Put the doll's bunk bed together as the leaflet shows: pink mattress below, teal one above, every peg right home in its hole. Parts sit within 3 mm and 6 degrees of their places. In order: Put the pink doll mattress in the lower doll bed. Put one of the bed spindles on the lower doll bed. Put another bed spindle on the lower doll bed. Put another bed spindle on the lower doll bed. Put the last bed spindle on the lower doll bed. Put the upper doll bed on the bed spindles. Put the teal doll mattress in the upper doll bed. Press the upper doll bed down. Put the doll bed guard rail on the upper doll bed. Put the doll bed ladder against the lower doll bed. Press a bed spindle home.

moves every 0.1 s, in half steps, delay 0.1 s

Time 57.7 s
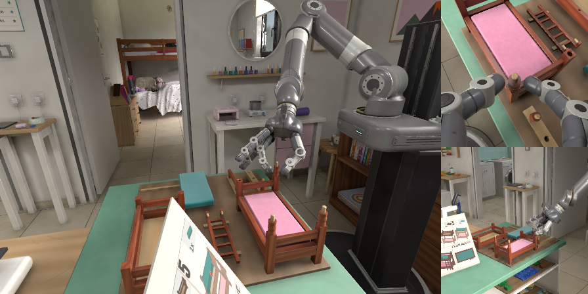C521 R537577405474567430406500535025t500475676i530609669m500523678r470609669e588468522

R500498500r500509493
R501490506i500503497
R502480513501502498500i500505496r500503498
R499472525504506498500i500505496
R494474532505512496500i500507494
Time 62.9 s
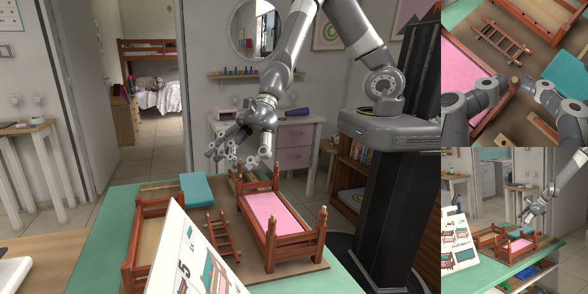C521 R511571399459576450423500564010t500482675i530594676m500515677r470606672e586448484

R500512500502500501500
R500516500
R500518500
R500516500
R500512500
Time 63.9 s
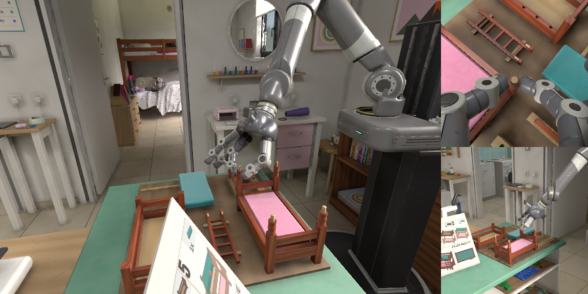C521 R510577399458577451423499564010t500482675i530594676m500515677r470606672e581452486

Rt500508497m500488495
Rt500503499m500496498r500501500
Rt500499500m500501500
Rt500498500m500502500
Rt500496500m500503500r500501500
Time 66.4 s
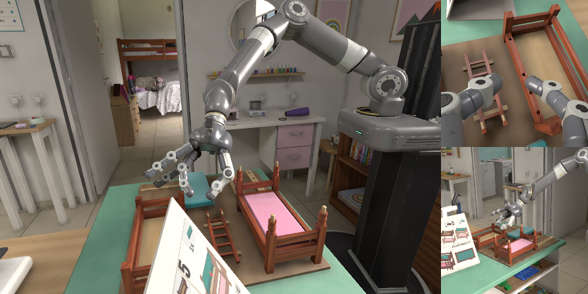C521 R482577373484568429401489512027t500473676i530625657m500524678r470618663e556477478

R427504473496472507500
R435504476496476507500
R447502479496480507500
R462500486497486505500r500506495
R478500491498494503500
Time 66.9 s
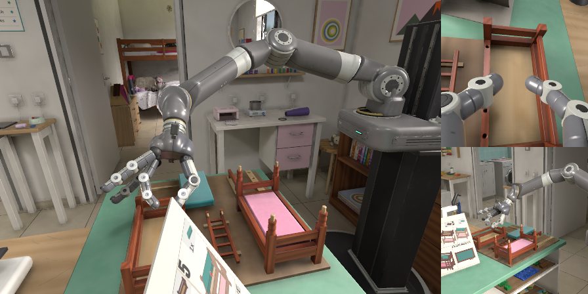C521 R464578365499566424403483486027t500473676i530625657m500524678r470615665e545499465

R490500496499498502500
Rr500505496
Rr500505496
R500498500r500505496
Rr500504496
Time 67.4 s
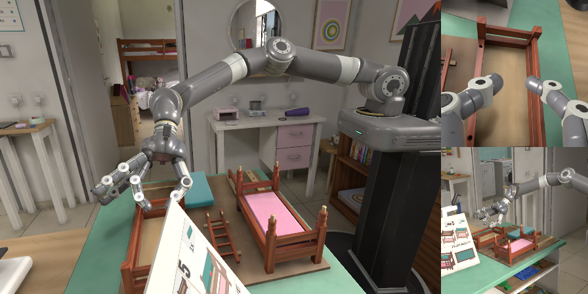C521 R461578364501565424403481482027t500473676i530625657m500524678r470620661e543504462

Rm500501500
Rt500492503i500496503m500508502r500498501
Rt500471507i500486510m500528505r500488509
Rt500450505i500475517m500547504r500475516
Rt500446499i500471517m500550500r500474516
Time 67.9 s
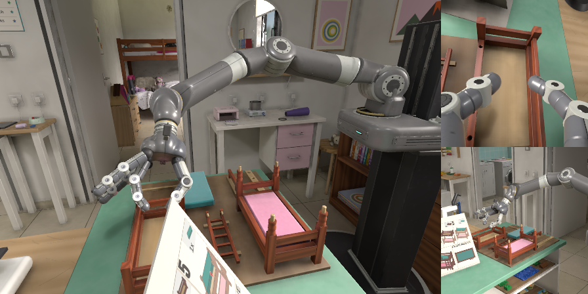C521 R461578364501565424403481483043t500466678i530620660m500533681r470620660e543504462

Rt500456494i500478512m500538495r500478512
Rt500475494m500523495
Rt500487496m500513496
Rt500494498
Rt500500499i500495501m500498499r500495501
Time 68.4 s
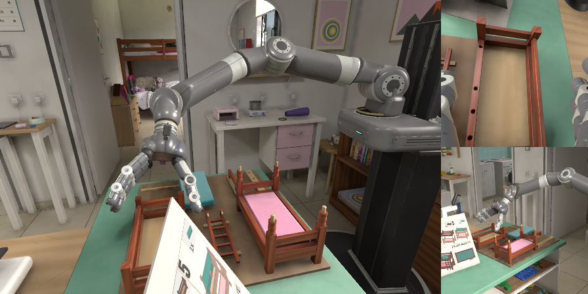C521 R461578364501565424403481483152t500411677i530591677m500588679r470592677e543504462

R500508496t500503499i500494500r500494500
R502518489i500494500m500495500
R503532483t500503499i500495500m500496500r500496500
R504542479t500504500i500496500m500495500r500495500
R504552482t500504500
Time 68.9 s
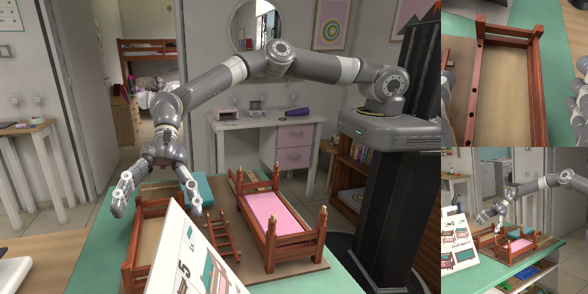C521 R461581363501565424403481483149t500412676i530584678m500585678r470585678e543506460

R502552485t500502500i500499500m500501500r500499500
R501542491t500503501i500498500m500499500r500499500
R500528496t500501500i500499500m500500499
R501518498t500502501i500498501m500498501r500498501
R500510500t500501499i500501500m500500499r500500499
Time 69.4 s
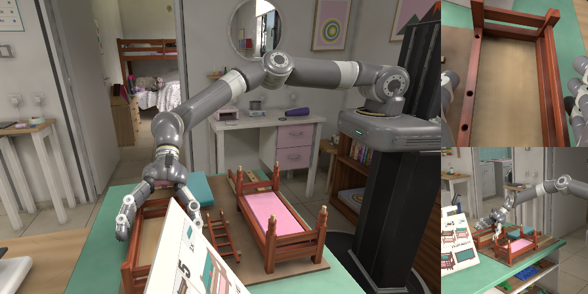C521 R462594359501565424403481482140t500417677i530580678m500580678r470581678e542514457

R500506500t500500499r500500499
Rr500501499
Rm500501500
hold
Rt500503500i500497500m500495501r500495501
Rt500512500i500489499m500487500r500487500
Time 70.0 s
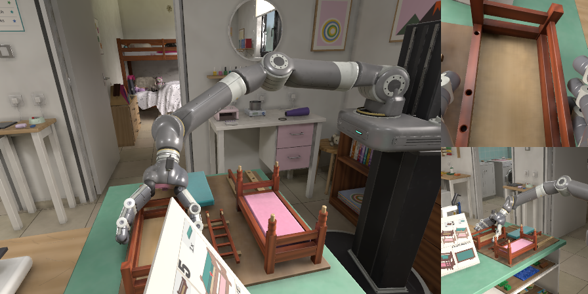C521 R462596359501565424403481483140t500417676i530580678m500581678r470581678e541515457

Rt500512500
Ri500489500m500488500r500488500
Rt500500501m500495500r500501500
Rt500493500i500494500m500499500
Rt500499501i500498501m500498501r500497501
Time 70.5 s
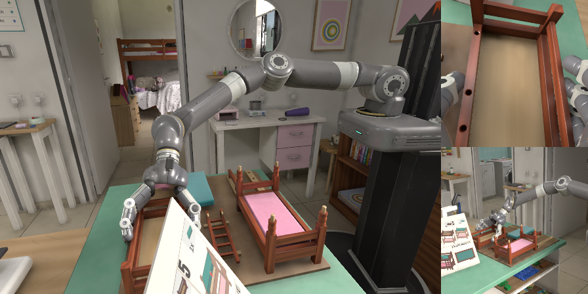C521 R462596359501565424403481483119t500426676i530567678m500568678r470568678e541515457

Rt500511502i500495501m500493501r500490501
Rt500522502i500491501m500488501r500485501
Rt500524502i500489501m500486501r500486501
Rt500524501i500489500m500483500r500484500
R500494500t500526500m500482500r500483500
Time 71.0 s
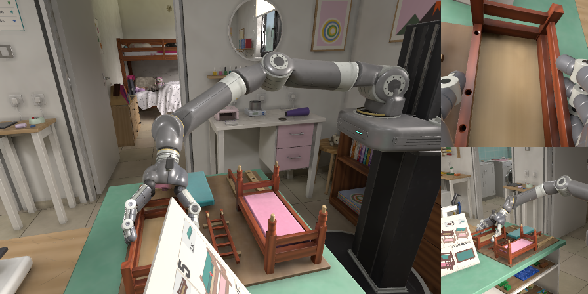C521 R462596359501565424403481482117t500427677i530559679m500567678r470566678e541515457

R500488500i500494499m500481500r500482500
R505476503i500495499m500482500r500483500
R512464507t500524501i500496499m500483500r500485500
R526450511t500522501i500498500m500485500r500486500
R541442518t500519501i500499500m500488500r500488500
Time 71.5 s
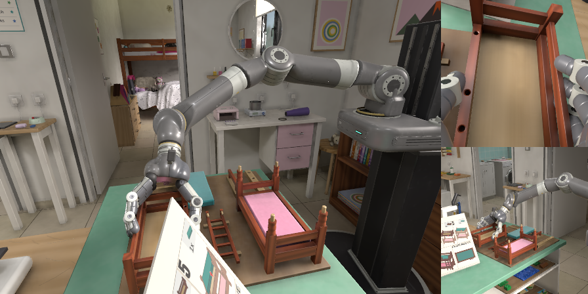C521 R464590359501565424403481483116t500426676i530557678m500566678r470564678e542511459

R555436525t500516501i500501500m500489500r500490500
R566436530t500514501
R572434528t500513502i500502500m500490501r500490501
R574436529t500512502r500491501
R574436529t500511502i500502500r500492501
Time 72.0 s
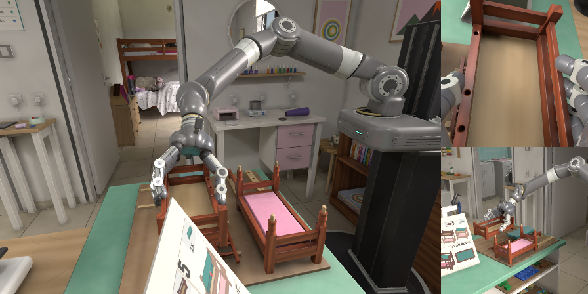C521 R481573366500565424403481484117t500426676i530558678m500566678r470565678e549488474

R575438528
R580446524t500513501
R584456517t500515501i500499500r500491500
R590468511
R594476504t500516502m500489501
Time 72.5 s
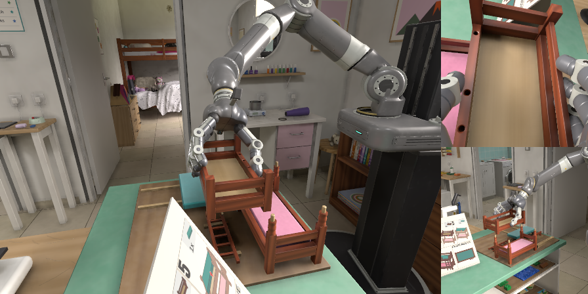C521 R502559373500565424403480484117t500426676i530559678m500566678r470564678e563469485

R586484502t500515502
R573490501
R552494500
R533496500
R516498501
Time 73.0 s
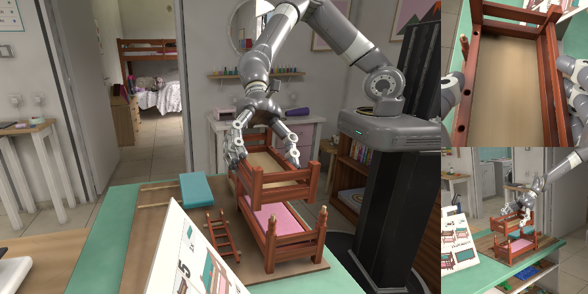C521 R522556373500565424403481483117t500426676i530559678m500566678r470564678e574459491

R504498500
hold
R500498500
hold
R507498500
R514500500
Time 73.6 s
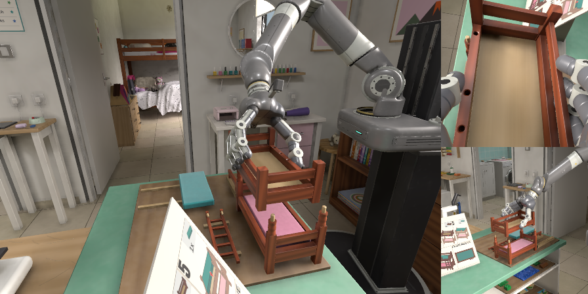C521 R523556373501565424403481483117t500426676i530559678m500566678r470564678e575459491

R521504501
R525506501499498502500
R521508501
R512512500
R506516499
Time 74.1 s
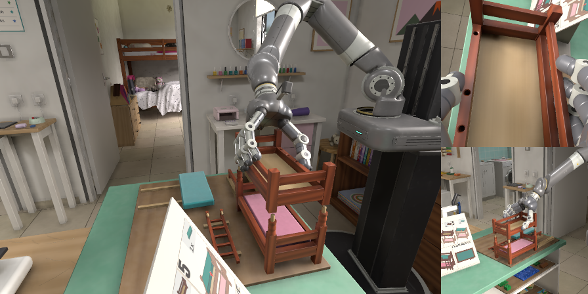C521 R528558373501565424404480482117t500426676i530559678m500566678r470564678e576459493

R502516501
R499514502
R500514500
R500512500
R502508501
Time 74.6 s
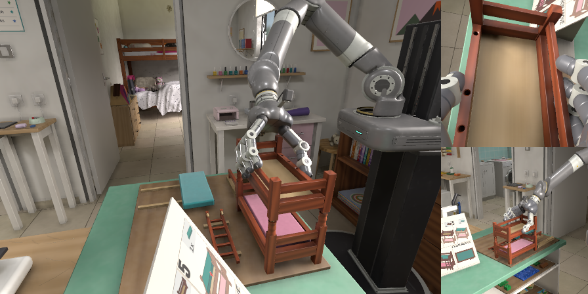C521 R529562373501565424404480482117t500426676i530559678m500566678r470564678e573461494

hold
hold
R500500500500500500500
hold
R500502500t500511502m500492501r500492501
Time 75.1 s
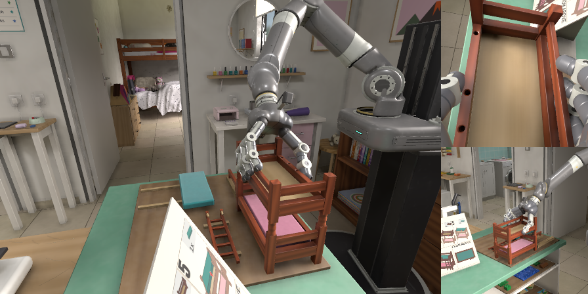C521 R529563373502564423404481482117t500426676i530559678m500566678r470565678e572462494

Rt500504501m500497500r500497500
Rt500499500i500501500m500501500r500501500
Rt500498500i500502500m500502500r500502500
Rt500497500i500504500m500503500r500503500
Rt500496500i500505500m500504500r500504500
Rt500492500i500514500m500510500r500512500
Rt500495500i500522499
Ri500518499r500508500
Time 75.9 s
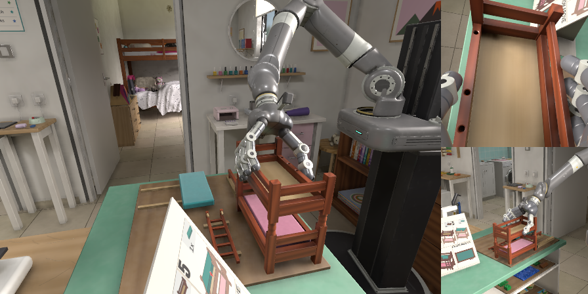C521 R529564373501564423404481482132t500419676i530568678m500574678r470574678e572462494

Rt500501500i500507499
Ri500499500
hold
R500498500t500501500
R500488500
R499476502
